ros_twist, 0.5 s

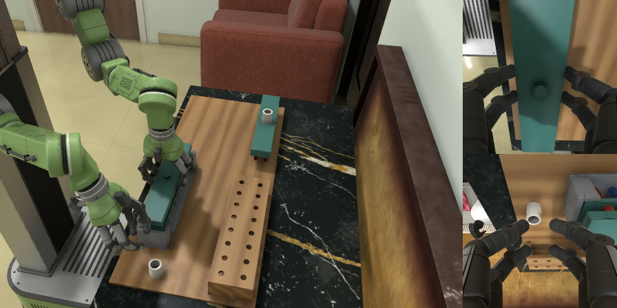R 391 -300 836, 43 0 -90, 0 100 0, 23, tips 18 -20 146, 18 19 147, -18 19 147, -18 -19 147. L 401 -101 822, 0 0 -100, 100 0 0, 52, tips 18 34 146, 18 -34 146, -18 -34 146, -18 34 146. Base. Camera 668 -792 1597, -11 72 -69, 98 18 4

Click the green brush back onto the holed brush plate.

right_twist: {linear: {x: 0.000, y: 0.003, z: -0.001}, angular: {x: 0.00, y: 0.00, z: 0.00}}
right_gripper: {position: 0.023}
right_thumb: {thumb_x: 0.000, thumb_y: 0.000, thumb_z: 0.000}
right_index: {index_x: 0.000, index_y: 0.000, index_z: 0.000}
right_middle: {middle_x: 0.000, middle_y: 0.000, middle_z: 0.000}
right_ring: {ring_x: 0.000, ring_y: 0.000, ring_z: 0.000}
left_twist: {linear: {x: 0.001, y: 0.005, z: -0.002}, angular: {x: 0.00, y: 0.00, z: 0.00}}
left_gripper: {position: 0.037}
left_thumb: {thumb_x: 0.000, thumb_y: 0.000, thumb_z: 0.000}
left_index: {index_x: 0.000, index_y: 0.000, index_z: 0.000}
left_middle: {middle_x: 0.000, middle_y: 0.000, middle_z: 0.000}
left_ring: {ring_x: 0.000, ring_y: 0.000, ring_z: 0.000}
cmd_vel: {linear: {x: 0.000, y: 0.000}, angular: {z: 0.000}}
